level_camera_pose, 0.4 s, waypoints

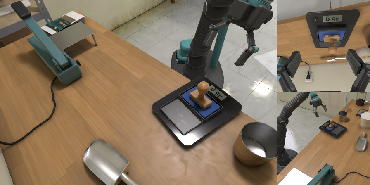R 186 332 384, -43 87 -26, 52 0 -85, 96. Camera 1376, -9 77 63, 99 11 0
R546583346457587474552500415096

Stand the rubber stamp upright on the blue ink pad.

R547582348457587474552500415096
